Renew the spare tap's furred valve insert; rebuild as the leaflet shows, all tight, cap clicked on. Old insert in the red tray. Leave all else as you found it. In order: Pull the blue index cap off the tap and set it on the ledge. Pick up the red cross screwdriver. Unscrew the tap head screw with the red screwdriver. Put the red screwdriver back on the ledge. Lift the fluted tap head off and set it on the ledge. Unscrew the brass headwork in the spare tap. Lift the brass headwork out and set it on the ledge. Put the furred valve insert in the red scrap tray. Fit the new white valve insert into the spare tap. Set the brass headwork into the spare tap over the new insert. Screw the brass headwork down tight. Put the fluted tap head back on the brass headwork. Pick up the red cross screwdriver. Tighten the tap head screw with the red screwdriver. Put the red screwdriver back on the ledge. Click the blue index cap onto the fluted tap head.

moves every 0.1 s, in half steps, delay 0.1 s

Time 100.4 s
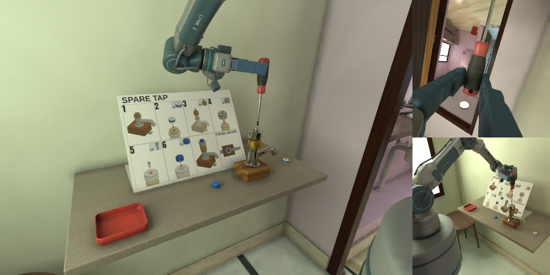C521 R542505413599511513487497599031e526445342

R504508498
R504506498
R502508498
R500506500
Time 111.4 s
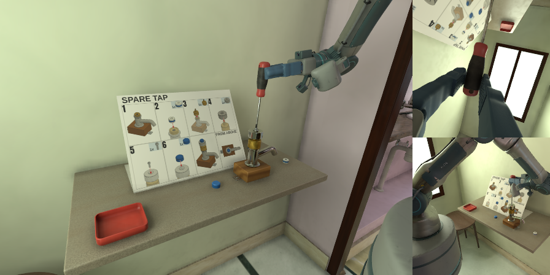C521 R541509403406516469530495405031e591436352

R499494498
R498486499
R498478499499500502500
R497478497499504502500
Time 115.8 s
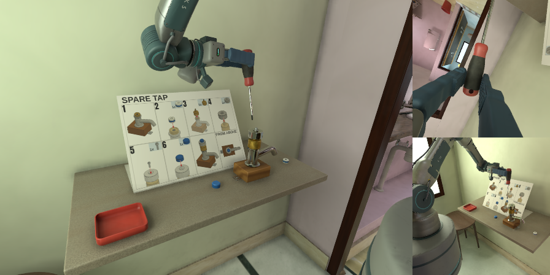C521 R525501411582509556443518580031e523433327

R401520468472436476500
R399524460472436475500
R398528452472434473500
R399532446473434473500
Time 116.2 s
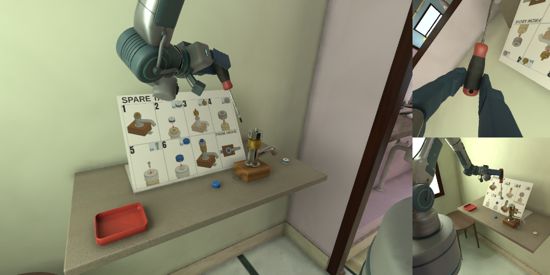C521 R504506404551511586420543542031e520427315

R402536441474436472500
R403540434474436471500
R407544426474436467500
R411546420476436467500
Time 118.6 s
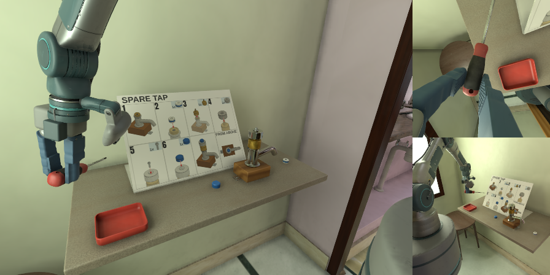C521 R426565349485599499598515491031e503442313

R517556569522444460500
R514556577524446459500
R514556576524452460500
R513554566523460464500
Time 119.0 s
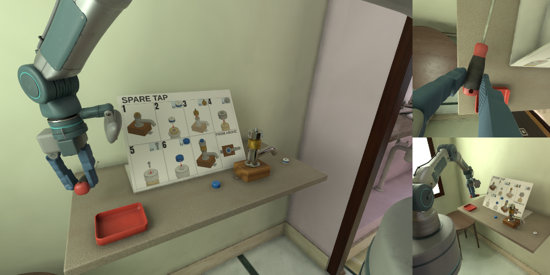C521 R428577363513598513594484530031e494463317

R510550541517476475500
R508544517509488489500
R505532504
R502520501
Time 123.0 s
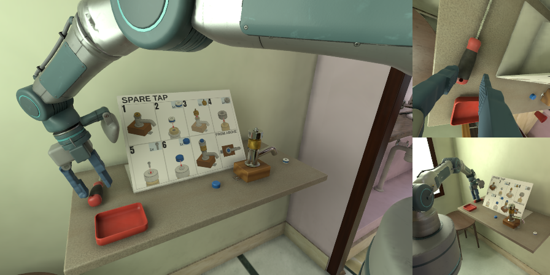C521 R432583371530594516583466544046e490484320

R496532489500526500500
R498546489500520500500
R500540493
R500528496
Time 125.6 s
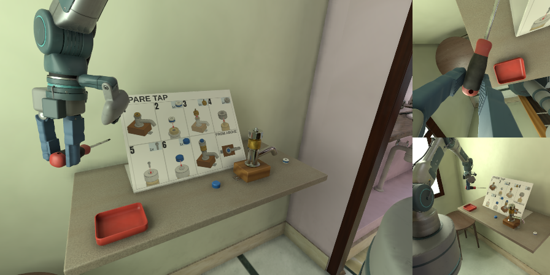C521 R426553349485599492597513482032e505440314

R488430492491564538500
R501432502495564537500
R518440507502562533500
R538456505511552526500
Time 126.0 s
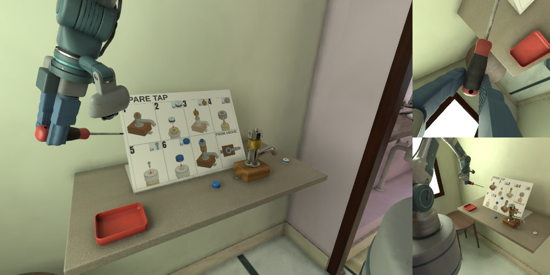C521 R423540347457590500572535440032e517425308

R551474500519538518500
R556484499522530514500
R572484511528536516500
R595484529537544521500
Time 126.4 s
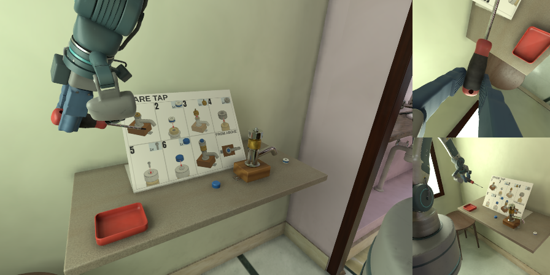C521 R432533347446581524544552426032e526415300

R599476553534554527500
R581462572528562533500
R564454590520566534500
R559450595515568535500
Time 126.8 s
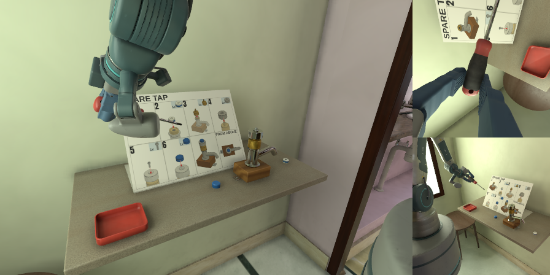C521 R449527357447561559505572431032e531411295

R566450597515566535500
R574450597518566536500
R581452596518566534500
R588454589520566533500
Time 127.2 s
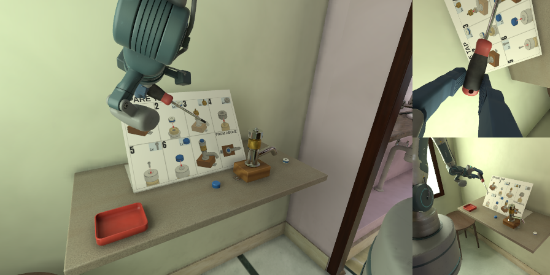C521 R462518377468542585456573448032e529412297

R597456586522566531500
R603458581524566530500
R608462574526568528500
R612466566526568528500
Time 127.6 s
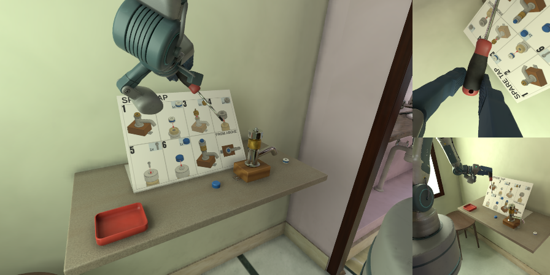C521 R481509394504525597424564486032e526416303

R615470558529568526500
R617472553528568524500
R616476544529568521500
R614480537529568521500
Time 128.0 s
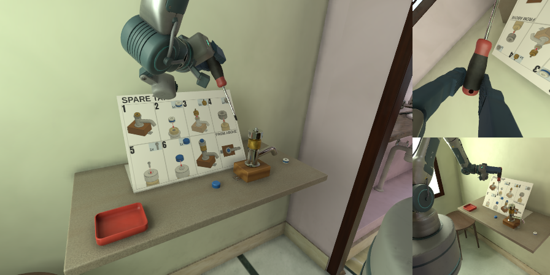C521 R505502407546512588419546536032e524422313

R610486529530568520500
R606492523532568519500
R600498515530568516500
R591504508529568515500
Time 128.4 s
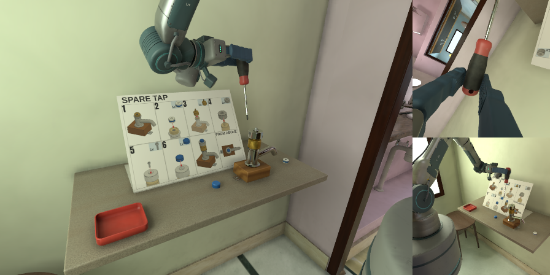C521 R527499413581505558442523578032e524431326

R574512500525562511500
R555518495522552507500
R533514494514532503500
hold
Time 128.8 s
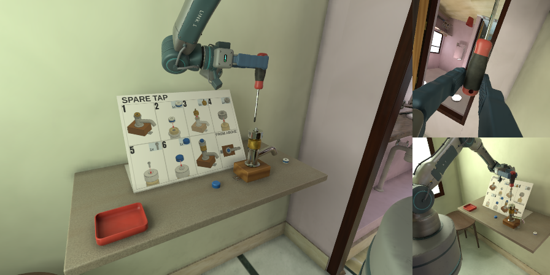C521 R543502414598506518481503598032e526443340

R503498496
hold
hold
hold
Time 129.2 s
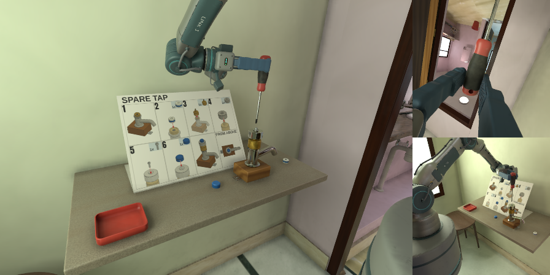C521 R544503413599506513487500599032e526445342

hold
R500498498
hold
hold
R502498498
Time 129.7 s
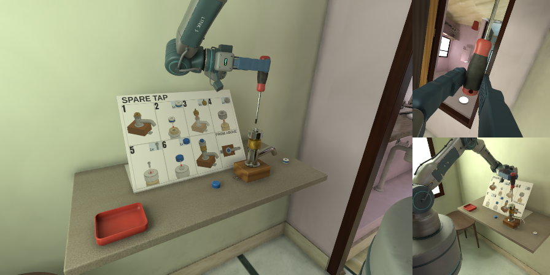C521 R544503413599506513487500599032e526445342

hold
R502498498500502500500
hold
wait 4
R503496496
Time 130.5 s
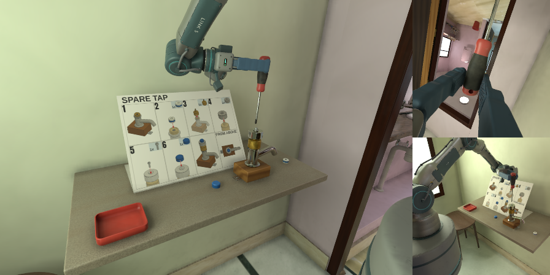C521 R544503413599506513487500599032e526446342

hold
hold
hold
R501502496500500498500
R501508496
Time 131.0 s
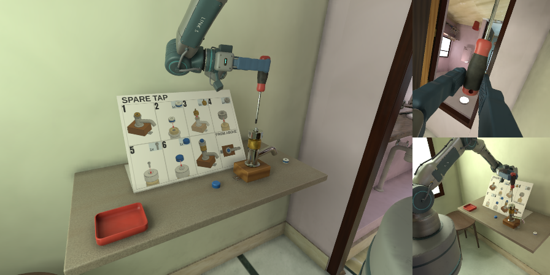C521 R544503413599506513487500599032e526446342

R500510498500500498500
R502506498
R502506498
R502508498
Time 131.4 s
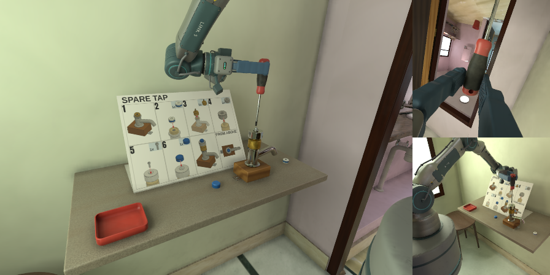C521 R544505413599505513487500599032e526447343

R502508498
R502506498500498500500
R500504498500492500500
R498502498500484500500
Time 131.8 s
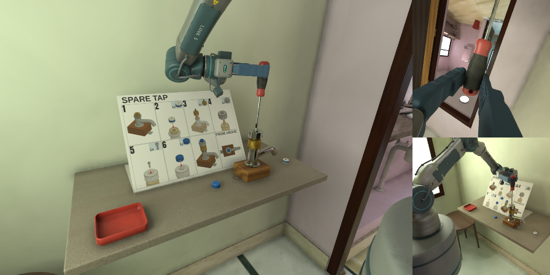C521 R544507413599504513487500599032e525448343

R496502499500468500500
R496502501500454502500
R494500500499440502500
R491500501497432501500
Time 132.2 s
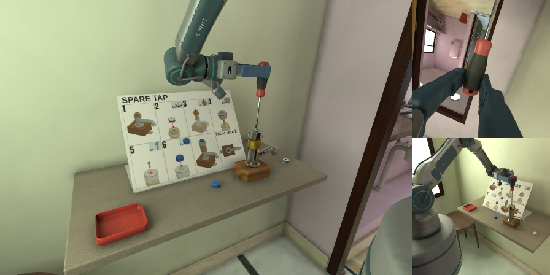C521 R543507413594503534466500594032e525440337

R489498499498428499500
R491498496497428501500
R491498495497430500500
R492498494496430498500
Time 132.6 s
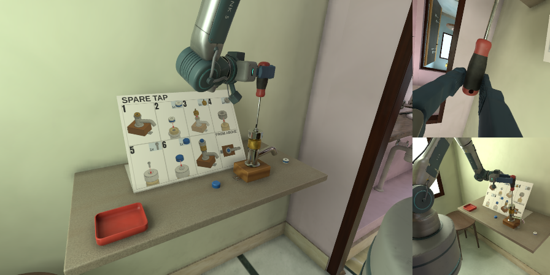C521 R540507414565503576424499565031e531425326

R493498493498430497500
R495498491498430496500
R495498491499430496500
R496498491499430496500
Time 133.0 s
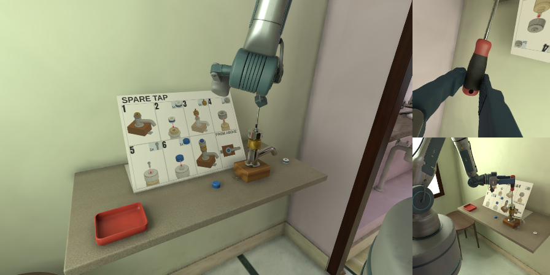C521 R538507412519504598402499519031e544416322

R497498490499430494500
R498498488500430494500
R500498488501432496500
R502500488501432496500
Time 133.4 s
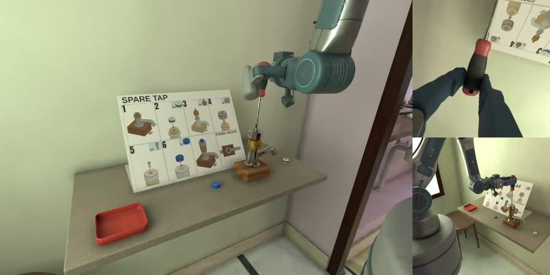C521 R536507409468504595405498468031e563413327

R501500487504430495500
R503500488505428496500
R504500488505428496500
R506500489506430497500
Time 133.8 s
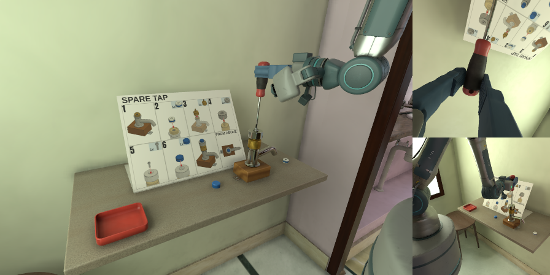C521 R535507406426504567433498426031e582416333

R507500490506430498500
R508500489506428499500
R507500491506428500500
R508500492506430501500
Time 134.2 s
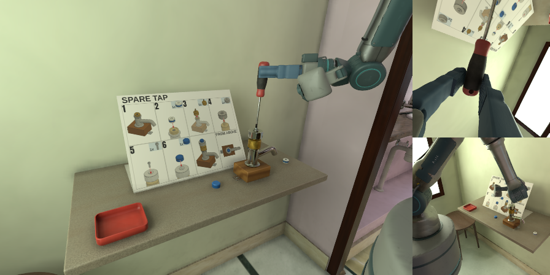C521 R537507404402504521479498402031e591425342

R507500493504436502500
R506500494504444502500
R505500495504458501500
R501500496503472503500
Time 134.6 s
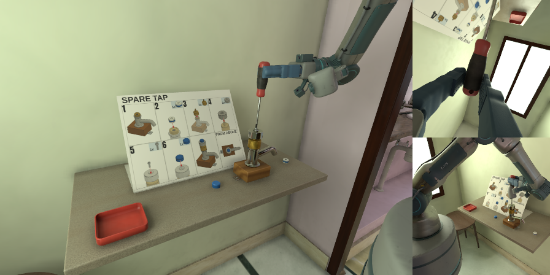C521 R539507403404505474526499403031e592438353

R501496498503486503500
R498490499
R498484499
R498476499
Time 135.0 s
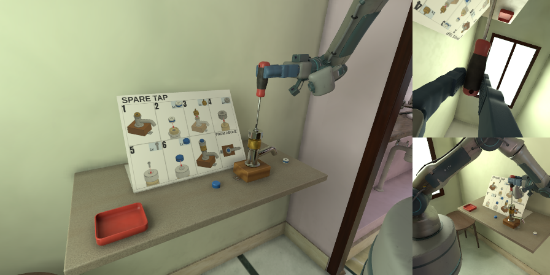C521 R540507402408505462538499408031e590442357

R498482499501506503500
R496490498502516501500
R496494500500534500500
R493496502500552500500
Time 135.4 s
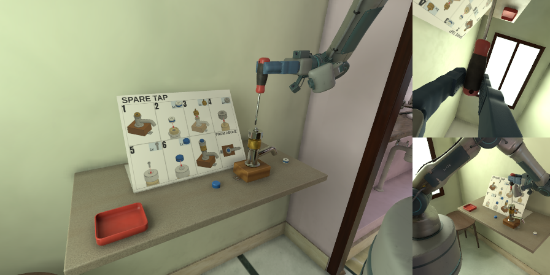C521 R539505403406504466534500406031e591439355

R491496504500570500500
R491496506500580498500
R492496508500584498500
R493496509498584498500
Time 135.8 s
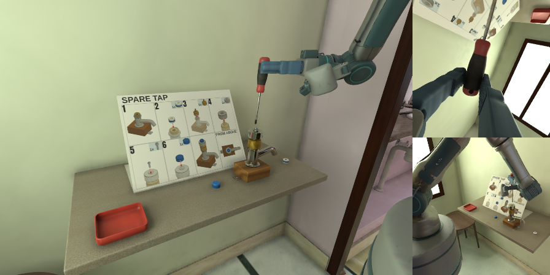C521 R537504404401503512488501401031e592425342

R494498510498582499500
R496498511499580498500
R498498511500576500500
R498498510500572500500
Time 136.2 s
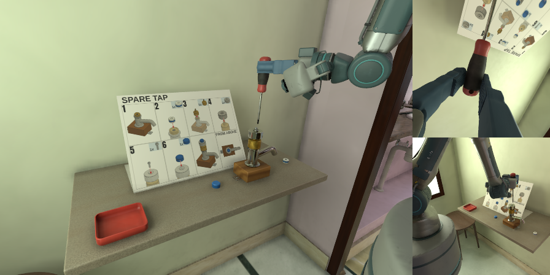C521 R536504407425504566434501425031e583414330

R499496510500570500500
R500496510500570500500
R500494509500570500500
R501494509500570500500
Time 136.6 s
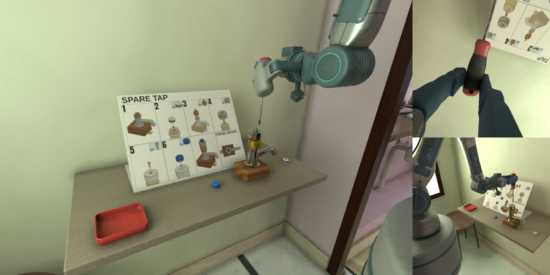C521 R537504409466505594406501466031e565411324

R502494509501572502500
R503496508502574502500
R504496508502580502500
R505494505500584502500
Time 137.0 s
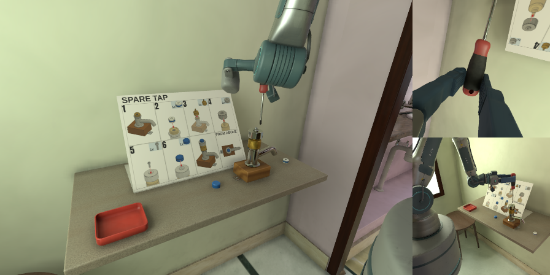C521 R539504412517505598401501517031e547414320

R506496505501586502500
R508496503500586500500
R511498502502586499500
R511498500503582500500
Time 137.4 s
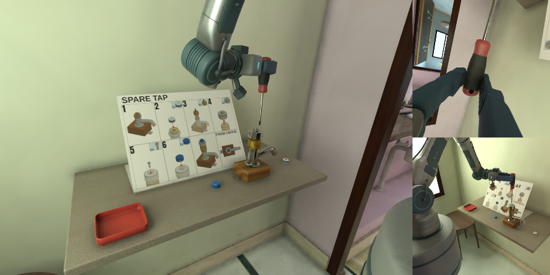C521 R541504413570505571429501570031e532425325

R511498499502574501500
R511498497500562500500
R510498495501544498500
R507498496501526498500
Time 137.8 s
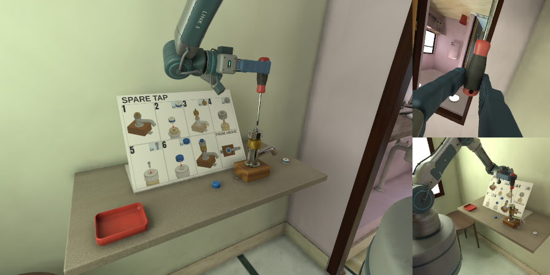C521 R543504413597506525475501597031e526442339

hold
hold
R502496498
hold
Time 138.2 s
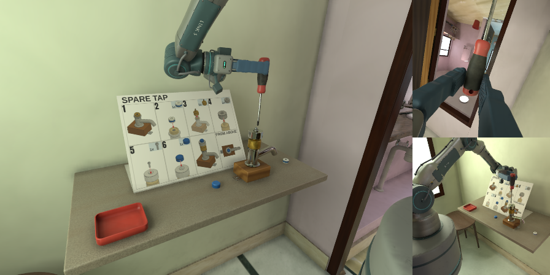C521 R543504413599505513487501599031e525447342

hold
hold
R502502500504500503500
R504506501505500505500
R504508501
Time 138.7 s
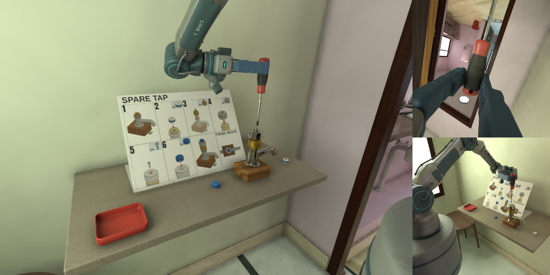C521 R543505413599506513487499599031e526447342

R504508498
R502508498502500500500
R502506498
R500504500500494500500
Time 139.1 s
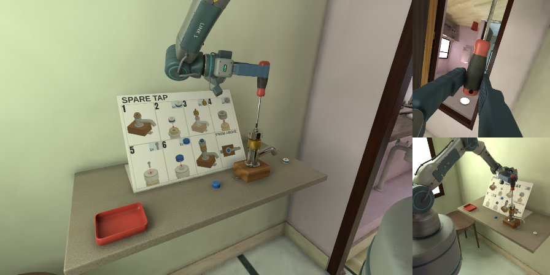C521 R544507413599506513487498599031e525447343

R500502500500482500500
R496502500500466500500
R494500501500450500500
R492500500500438500500
